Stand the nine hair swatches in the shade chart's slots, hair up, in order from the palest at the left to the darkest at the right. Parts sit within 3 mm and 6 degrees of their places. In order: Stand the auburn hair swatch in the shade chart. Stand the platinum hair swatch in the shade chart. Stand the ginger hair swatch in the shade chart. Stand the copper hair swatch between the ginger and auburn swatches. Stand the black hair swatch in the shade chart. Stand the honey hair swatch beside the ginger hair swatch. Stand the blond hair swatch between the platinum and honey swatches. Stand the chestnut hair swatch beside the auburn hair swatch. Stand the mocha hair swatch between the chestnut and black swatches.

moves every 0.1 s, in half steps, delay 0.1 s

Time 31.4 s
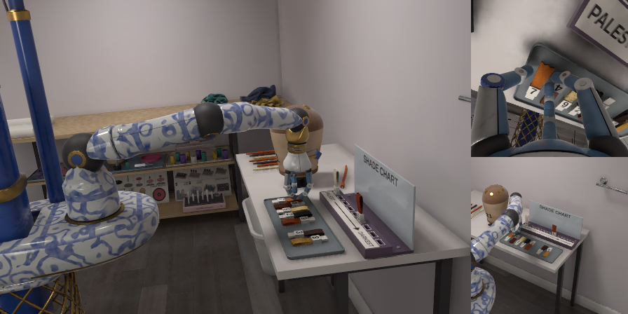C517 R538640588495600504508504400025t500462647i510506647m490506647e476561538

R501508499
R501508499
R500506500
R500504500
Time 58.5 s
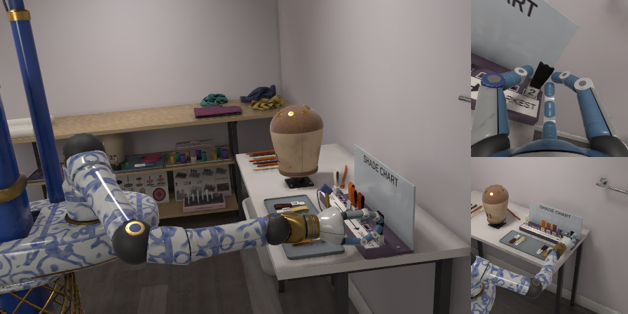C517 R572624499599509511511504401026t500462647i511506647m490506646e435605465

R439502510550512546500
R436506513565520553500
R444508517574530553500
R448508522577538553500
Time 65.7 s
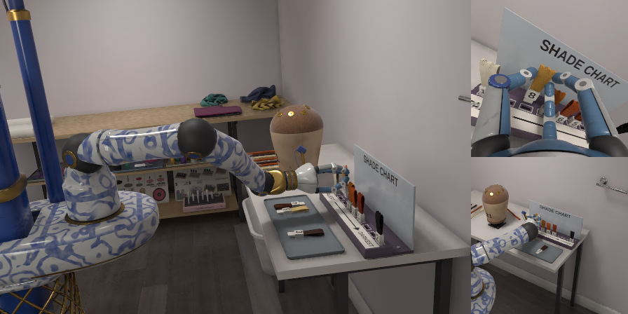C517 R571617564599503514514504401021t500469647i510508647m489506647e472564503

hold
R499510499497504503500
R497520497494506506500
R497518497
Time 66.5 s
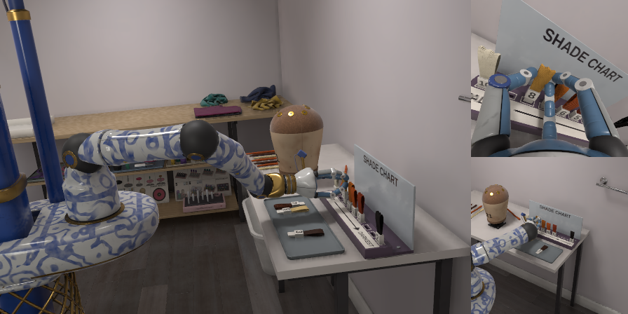C517 R570622563599506511511502401021t500469647i510508647m489506647e473566505

R500516500
R500518500
R500518497
hold
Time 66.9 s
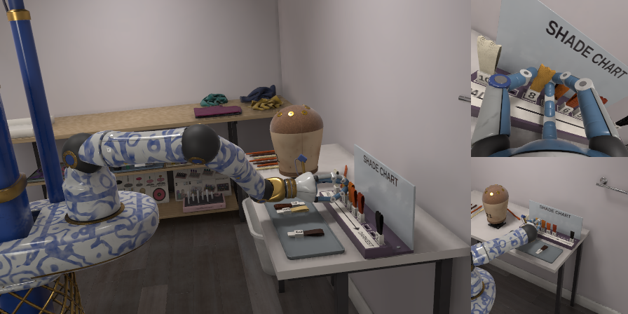C517 R570626563599506511511502401021t500469647i510508647m490506647e473569505

hold
R500502500
hold
Rt500497500i500498500m500500499
Rt500498499i499496499m499500499
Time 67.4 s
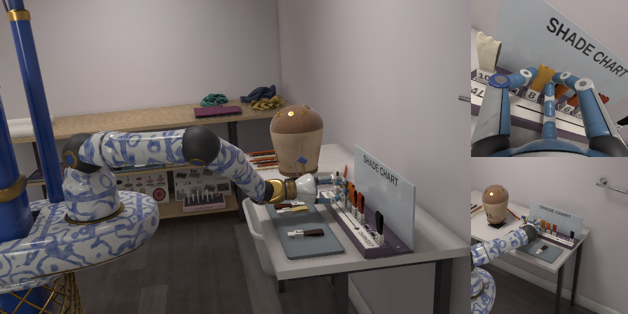C517 R570626563599506511511502401021t500469647i510507647m490506647e473569505

Rt500498499i499495499m498500500
Rt500498499m499500500
Rt500497499
Rt500496500i499500499m501500500
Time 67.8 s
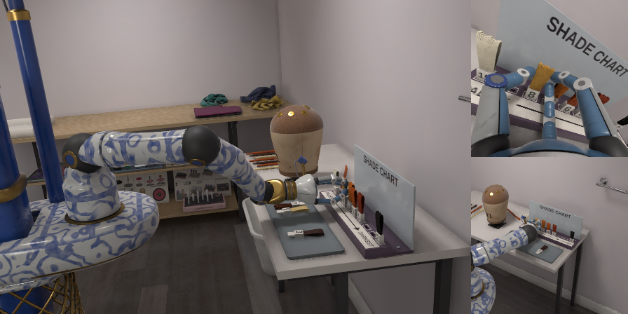C517 R570626563599506511511502401024t500464646i510503646m489506647e473569505

Rt500494501i499503500
hold
Rt500499500i501502501
Rt500502500
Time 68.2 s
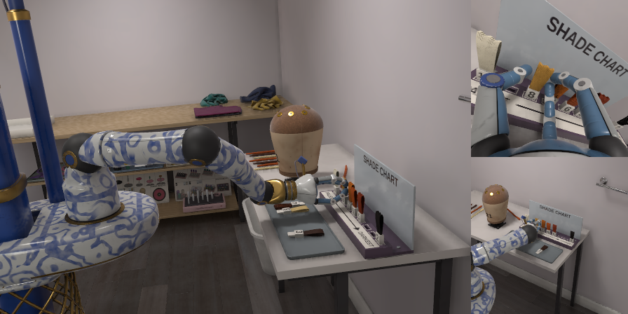C517 R570626563599506511511502401027t500459647i509506646m490506647e473569505

hold
Rt500502500
hold
hold
R497500497
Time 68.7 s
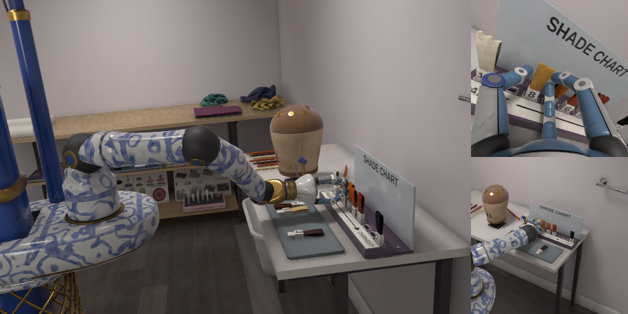C517 R570626563599506511511502401026t500462647i510506647m490506647e473569505

R491500494
R479498493500500503500
R466498495500500508500
R458496497496500527500
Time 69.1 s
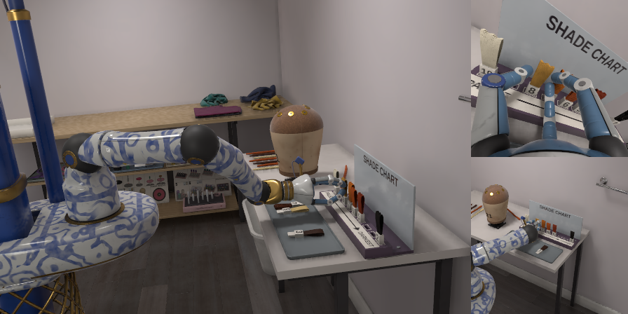C517 R564626562599512511511502401025t500462647i510506647m490506647e472566503

R449496500493498550500
R449496503493498561500
R455498506495498565500
R462500510495498565500
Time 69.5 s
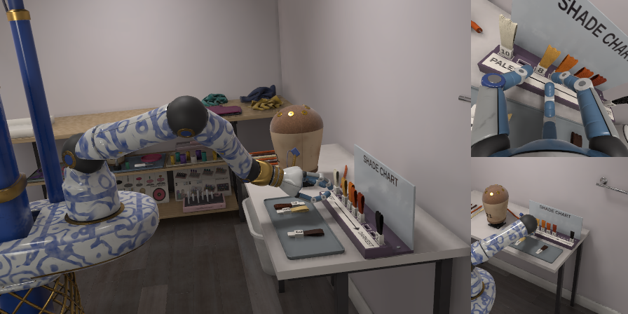C517 R554627562584553511512502401026t500462647i510506647m490506647e466544503

R465502510495498562500e469400565
R470500510495500557500e474420575
R479496510498500548500e486454557
R485498510497500545500e502494518
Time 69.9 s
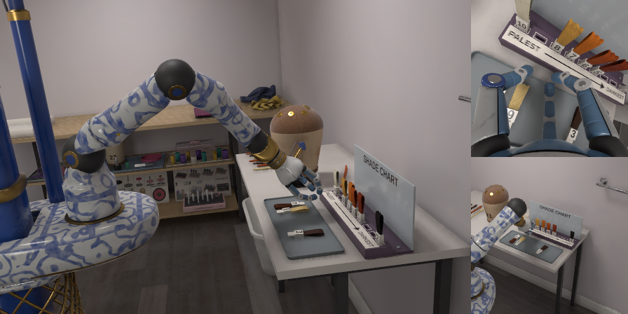C517 R547629564558581509511503401026t500462647i510506647m490506647e461528516

R485506510496500550500e521538490
R482514510495500559500
R482518510493500567500
R487520510495498565500
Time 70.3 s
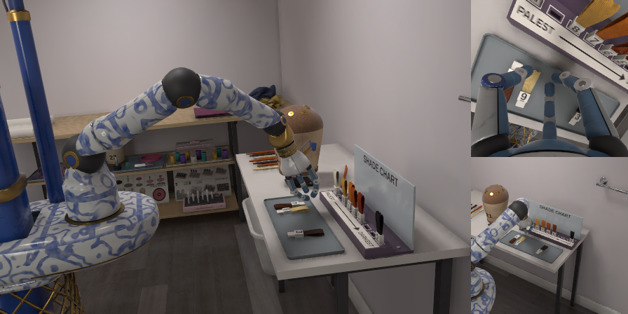C517 R542632566518598505510504401026t500462647i510506647m490506647e468540516

R492524509496498552500
R494526506497500534500
R497518503497500517500
hold
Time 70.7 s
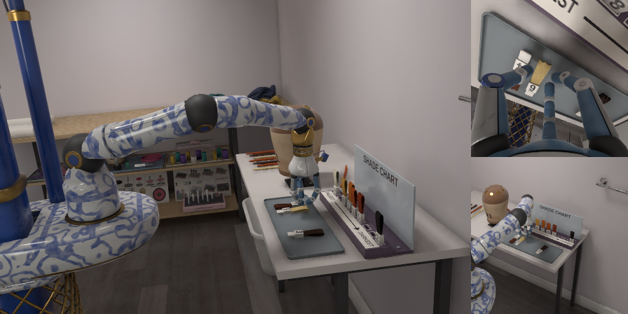C517 R541636567495600504510505401026t500462647i510506647m490506647e475554524

hold
R499502499
R499512499500498500500
R497518497
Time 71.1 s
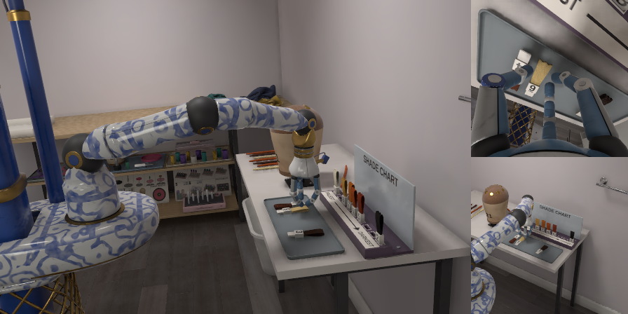C517 R540638567495600504510505401026t500462647i510506647m490506647e475555525

R497518497500498500500
R499512499
R500510500
R500508500
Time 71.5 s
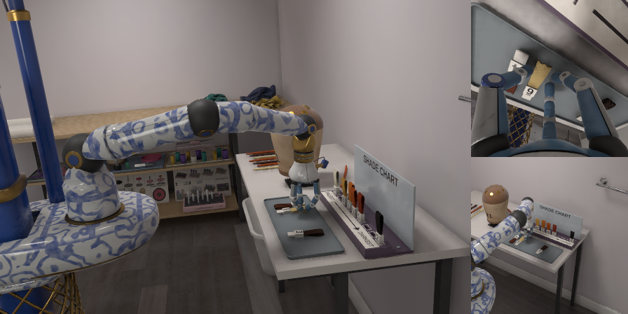C517 R540641566495600504511504401026t500462647i510506647m490506647e475556524

R500508500
R500506500
R500504500
hold
